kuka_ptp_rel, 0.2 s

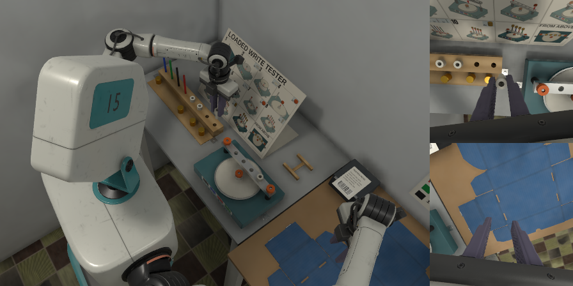R joints 123 53 -119 87 -71 89 -126, 497 -349 1040, 1 1 -100, -43 -90 -1, 40. L joints 100 46 -96 91 -83 91 -121, 506 258 979, 0 0 -100, 27 -96 0, 21. Torso joints 369. Base. Camera 41 -422 1997, 31 46 -83, 85 -53 2

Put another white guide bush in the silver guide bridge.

R: PTP_REL {A1 0.00, A2 0.05, A3 -0.01, A4 0.08, A5 -0.03, A6 -0.04, A7 0.03}
L: PTP_REL {A1 0.63, A2 -5.96, A3 0.93, A4 0.17, A5 0.95, A6 0.66, A7 13.21}
L: GRIP(0.0)
